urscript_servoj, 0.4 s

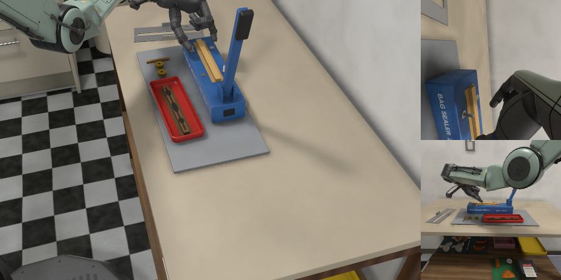R joints -53 33 59 -58 -86 25, 595 350 114, 18 -72 -67, 98 22 2, 39, tips 19 15 149, 20 95 150, 8 52 89, -13 48 79. Torso joints 711. Camera 263 -754 838, 22 69 -69, 95 -31 -1
servoj([-0.9274, 0.5739, 1.0307, -1.0196, -1.5081, 0.4397])
rq_move(168)
set_thumb([0.019, 0.015, 0.149])
set_index([0.020, 0.095, 0.150])
set_middle([0.008, 0.052, 0.089])
set_ring([-0.013, 0.048, 0.079])
set_torso([0.711])

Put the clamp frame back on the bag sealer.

servoj([-0.9536, 0.4743, 1.2194, -0.9299, -1.3409, 0.2237])
rq_move(111)
set_thumb([0.019, -0.003, 0.149])
set_index([0.019, 0.113, 0.150])
set_middle([0.008, 0.052, 0.090])
